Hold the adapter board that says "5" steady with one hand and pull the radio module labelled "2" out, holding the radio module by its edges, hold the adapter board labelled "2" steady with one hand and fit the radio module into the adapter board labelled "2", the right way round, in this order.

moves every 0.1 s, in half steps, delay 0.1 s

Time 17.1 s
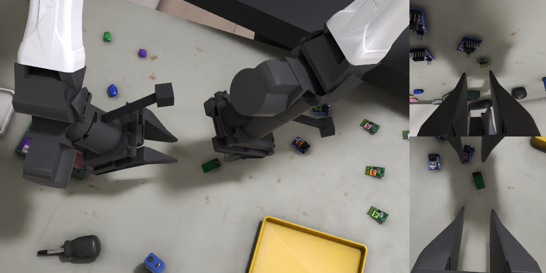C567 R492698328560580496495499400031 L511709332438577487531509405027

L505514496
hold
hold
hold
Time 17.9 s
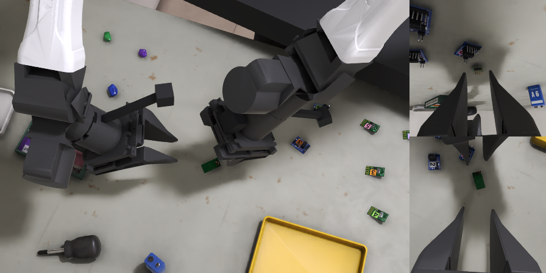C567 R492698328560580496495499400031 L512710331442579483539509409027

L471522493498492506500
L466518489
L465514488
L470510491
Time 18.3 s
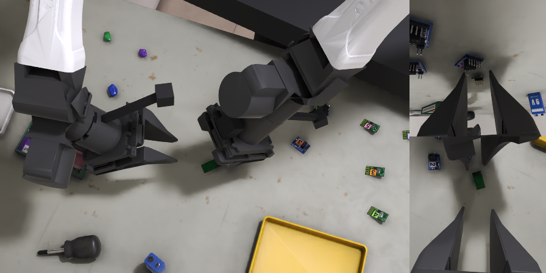C567 R492698328560580496495499400031 L510714330442579481541509409027

L476508493496498507500
L481508497497498505500
hold
hold
hold
hold
L482508495
L482508495497500508500
L479508495
L475508498496500509500
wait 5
L485492497497502505500
L491482499496502502500
L490488500497504501500
L489498502497504498500
L486504503498504496500
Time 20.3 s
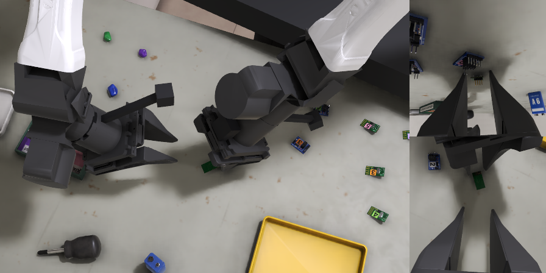C567 R492698328560580496495499400031 L509714330441579481541509409027

L484506502
L484508499498504499500
L489510498497504501500
hold
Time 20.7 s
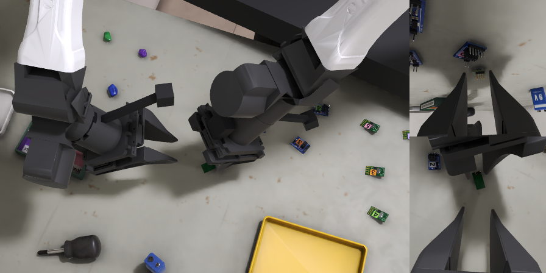C567 R492698328560580496495499400031 L507713330440578481541509409027

hold
L493508500
hold
hold
L494510501
L494512501498502499500
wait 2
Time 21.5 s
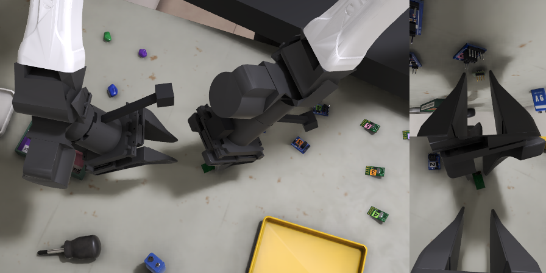C567 R492698328560580496495499400031 L507713330441578481540508409027

hold
hold
L496504499498502499484
hold
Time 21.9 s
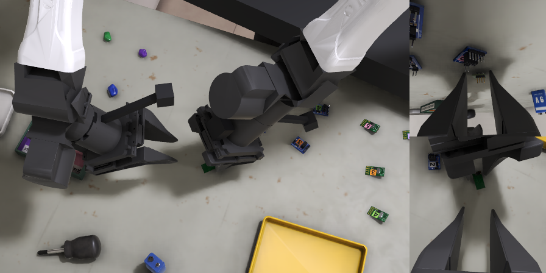C567 R492698328560580496495499400031 L507714330441578481540508409014

L496502499
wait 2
L496500499500500500496
L494482498499500502505
L492462497
L493446496499502502500
L493434493501502503500
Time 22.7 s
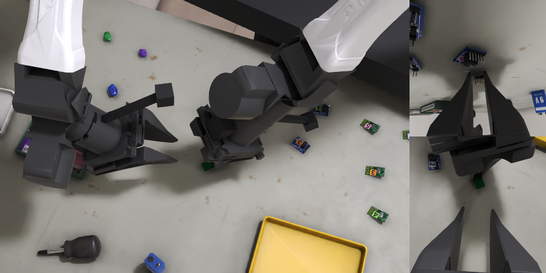C567 R492698328560580496495499400031 L508712330442579481541508409014

L488432489
L485440490
hold
hold
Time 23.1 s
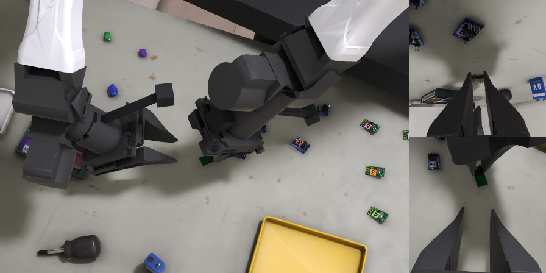C567 R492698328560580496495499400031 L506706329440578481540509409014

hold
hold
R488484492486504495495 L495468489509496516500
R479456481466512489500 L492456483520488528500
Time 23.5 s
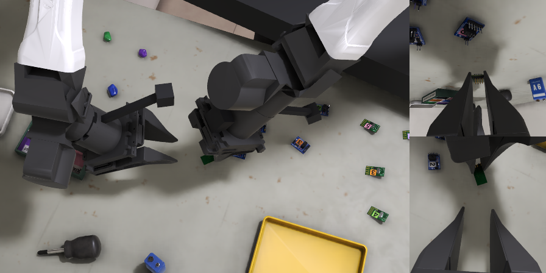C567 R491699328561579495494499400026 L507706329441579483540510409014

R466430472443520481500 L489436471533478547500
R455402460422524476500 L486422464546470560500
R448384438403524475500 L478424465558468568500
R451388426392518477500 L469428467564472573500
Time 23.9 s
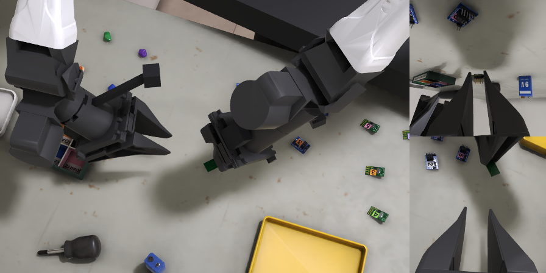C567 R486692328565571474483479404026 L509701324430570486548532418014

R463416429394510481500 L455418467569478576500
R474446439398502484500 L445408463571486580500
R479460445399494489500 L445414460578494577500
R480460448397488495500 L449424461584504572500
